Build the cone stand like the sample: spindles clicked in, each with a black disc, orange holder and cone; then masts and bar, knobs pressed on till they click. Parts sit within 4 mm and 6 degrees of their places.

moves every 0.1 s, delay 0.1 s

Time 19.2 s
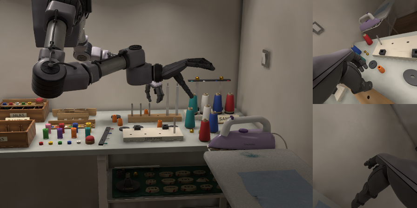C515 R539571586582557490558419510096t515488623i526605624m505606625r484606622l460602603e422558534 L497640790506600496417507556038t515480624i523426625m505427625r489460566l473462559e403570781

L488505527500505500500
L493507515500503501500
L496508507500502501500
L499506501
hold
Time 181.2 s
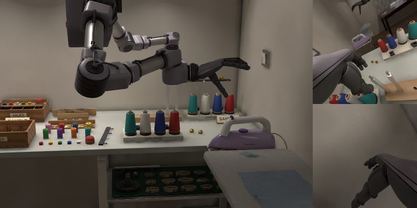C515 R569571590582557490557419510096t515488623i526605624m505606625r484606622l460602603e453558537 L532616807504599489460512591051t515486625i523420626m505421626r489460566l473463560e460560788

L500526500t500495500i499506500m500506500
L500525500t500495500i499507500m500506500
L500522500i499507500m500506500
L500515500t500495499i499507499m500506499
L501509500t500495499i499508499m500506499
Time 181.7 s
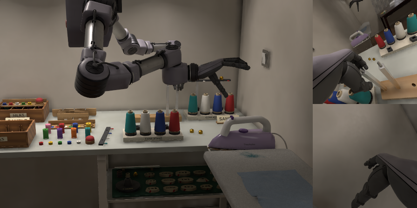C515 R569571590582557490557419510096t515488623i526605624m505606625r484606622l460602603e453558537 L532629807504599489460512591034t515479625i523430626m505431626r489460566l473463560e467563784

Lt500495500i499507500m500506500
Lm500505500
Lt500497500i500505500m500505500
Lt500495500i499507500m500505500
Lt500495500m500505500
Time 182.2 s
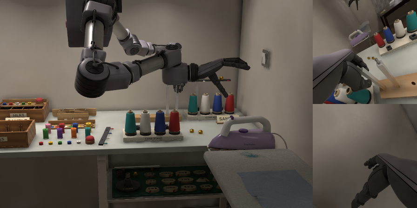C515 R569571590582557490557419510096t515488623i526605624m505606625r484606622l460602603e453558537 L532630807505599489460512591019t515473624i522439626m505439625r489460566l473463560e468563783

Lt500495500i499506500m500505500
Lt500495500i499507499m500505500
Lt501500500i500502499m500505500
Lm500505500
Lt501491498i500506498m500502499l500500499
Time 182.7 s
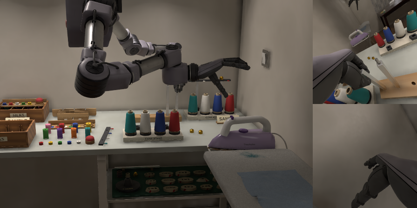C515 R570571590582557490557419510096t515488623i526605624m505606625r484606622l460602603e453558537 L532630807505599489460512591010t515471625i521445626m505446626r489460566l473463560e468563783

Lt501483495i499510497m500503497r500500497l500500497
Lt501482495
Li499512496m500504498r500500497
Lm500503499r500500497l500500498
Lt502486496l500500498
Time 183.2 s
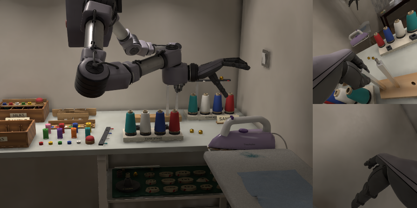C515 R569571590582557490557419510096t515488623i526605624m505606625r484606622l460602603e453558537 L532630807504599489460512591006t514467624i521444626m505448624r489460563l473463557e468563783

Lr500500497l500500498
Lr500499497l500500498
L499499500
L500495500r500499498l500499498
L500488500
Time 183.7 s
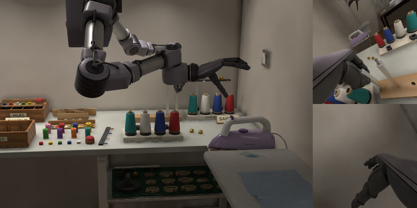C515 R569571589582557490557419510096t515488623i526605624m505606625r484606622l460602603e453558537 L532629807504599489460512591006t514468624i521445626m505448624r488459558l473462553e467563784

L500477501t503485495m500502499r500499498l500499498
L499470499
L495475487t503483495i499513495m500503499r500499499l500499499
L489484472500500500500t503482494i499515494m500504498r500499499
L485493462t504480493i499516494m500505498l500499499
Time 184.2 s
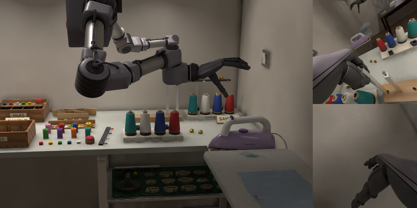C515 R570571590582557490557419510096t515488623i526605624m505606625r484606622l460602603e453558537 L530618804504599490460511591006t514467624i521445627m505448624r488458556l473461551e457562788

L485496459l500499499
L486499462i499516493m500504498
L487502467m500503498
L492507478
L496509487
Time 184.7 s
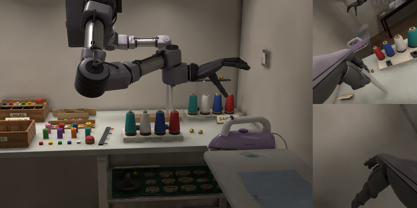C515 R569571590582557490558419510096t515488623i526605624m505606625r484606622l460602603e453558537 L523618784504599490460511591005t514467624i521445626m505449624r488457555l472460550e438558793

L498506494
hold
hold
B499500500
B491498500
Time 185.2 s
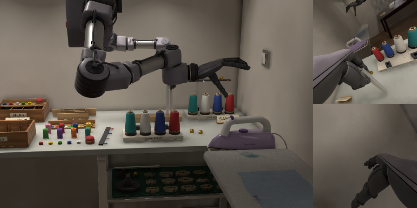C515 R569571590582557490557419510096t515488623i526605624m505606625r484606622l460602603e453558537 L522620782505599490460511591005t514467624i521444626m505449624r488457555l472460550e436560792

B477495500
B462493500
Li499517493m500502499 B451491500
B446489500
B446489500
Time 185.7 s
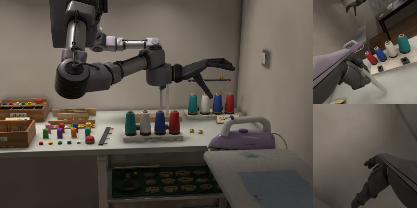C515 R553571585582557490557419510096t515488623i526605624m505606625r484606622l460602603e439558533 L505620777504599490460511591005t514467624i521445626m505449624r488457555l472460550e422560788

B452490500
B462492500
B476495500
hold
hold
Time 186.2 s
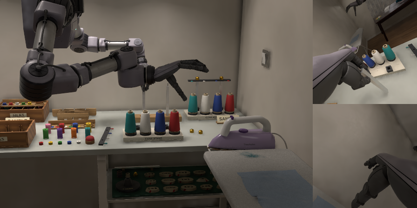C515 R532571578582557490558419510096t515488623i526605624m505606625r484606622l460602603e416558526 L484620770504599489460511591005t514467624i521445626m505449624r488457555l472460550e399560780

hold
hold
Lt504480493i499518493m500501500
hold
hold
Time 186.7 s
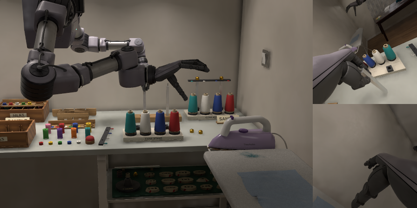C515 R533571578582557490557419510096t515488623i526605624m505606625r484606622l460602603e417558526 L486620771505599490460511591005t514467624i521444627m505449624r488457555l472460550e400560781

L497497492
L493493483
L489489473
L488487467
L487486464
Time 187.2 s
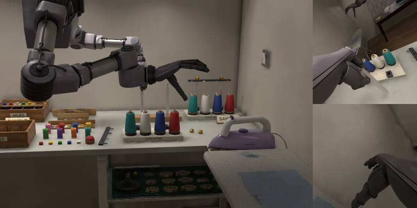C515 R533571578582557490557419510096t515488623i526605624m505606625r484606622l460602603e417558526 L482616762504599490460511591005t514467624i521444627m505449625r488457555l472460550e395556783

L486488464
L488492468
L491498476
L495503486
L498507494
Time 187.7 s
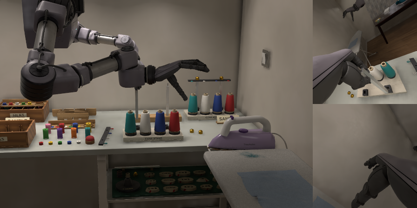C515 R533571578582557490557419510096t515488623i526605624m505606625r484606622l460602603e417558526 L476613746505599490460511591005t514467624i521444627m505449625r488457555l472460550e389548786

hold
L500502500
hold
hold
hold
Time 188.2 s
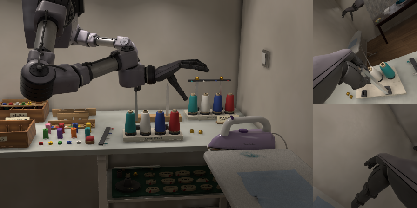C515 R533571578582557490557419510096t515488623i526605624m505606625r484606622l460602603e417558526 L475614745505599489460511591005t514467624i521444627m505448625r488457555l472460550e388551785

L501506500497500501500
L503513500495500501500
L504515497
L504515497
L503515498i498519492m500501500
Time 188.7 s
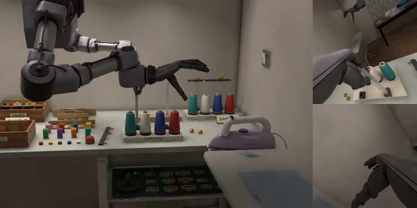C515 R533571578582557490557419510096t515488623i526605624m505606625r484606622l460602603e417558526 L477620744504599485460515590005t514467624i521444627m505449625r488457555l472460550e389559780

L501515500
L499515501
L499515501
L500512500
L500508500
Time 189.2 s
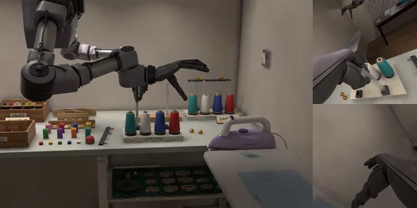C515 R533571578582557490557419510096t515488623i526605624m505606625r484606622l460602603e417558526 L477628744504599485460515590005t514467624i521444627m505449625r488457555l472460550e389568773

L500503500
hold
hold
L500500500
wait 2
Lt502490497i499510496m500501500
L500499500t501500500i500501500m500501500
L500498500t500501500i500499500m500499500
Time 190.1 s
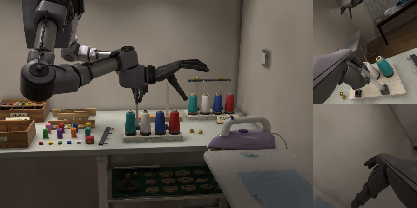C515 R533571578582557490557419510096t515488623i526605624m505606625r484606622l460602603e417558526 L477629744504599485460515590006t514467624i521444627m505449625r488457555l472460550e389570771

L500497500
L500491500t500500499i500499500m500498500
L502483501499499500500t500501500m500498500
L510477504500495500500t500505500i500495499m500494500r500500501
L518475507500490500500t500508500i501490498m500488500r500502505l500501504
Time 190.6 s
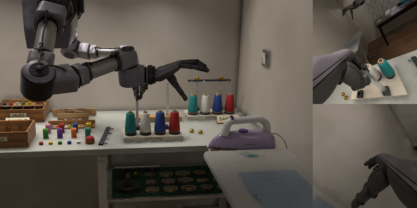C515 R533571578582557490557419510096t515488623i526605624m505606625r484606622l460602603e417558526 L478624745504599485459515590010t514469624i521442627m505447625r488457555l472460550e389567774

L526479510500486500500t500509500i501488498m500486500r500503506l501502506
L531483514500482500500t501510500i501488499m500486500r500503507l501502507
L531488515500481500500t501510500i501490500m500488500r500501506
L529491516501482500500t500506500l500500503
L528492518501481500500i500497500l500500502
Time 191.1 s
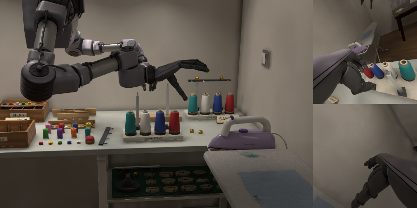C515 R533571578582557490557419510096t515488623i526605624m505606625r484606622l460602603e417558526 L492614751507599487434515574041t515483624i523426625m505427625r489461564l473462558e394564777

L526493519501481500500t500499500
L523495521501481500500t500498500
L522496522501481500500r500500501
L520496522501481500500
L519496523501482500500t500499500
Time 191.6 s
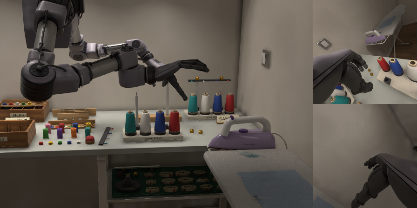C515 R533571578582557490557419510096t515488623i526605624m505606625r484606622l460602603e417558526 L506611762511599491413514547043t515482624i523424625m505425625r489460566l473462559e399569773

L517496525501481500500
L514497527501481500500
L512498528501481500500
L511498529501481500500
L509498530501481500500
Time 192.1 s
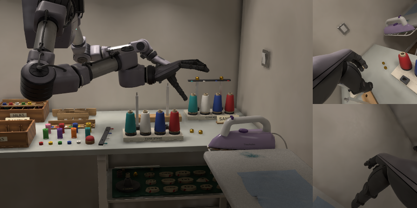C515 R533571578582557490557419510096t515488623i526605624m505606625r484606622l460602603e417558526 L515609778513599496401513510042t515482624i523424625m505425625r489460566l473462559e405573769

L507499531502481501500
L505500532502482501500
L504501533501481500500
L501503533501482500500
L500505532501483500500
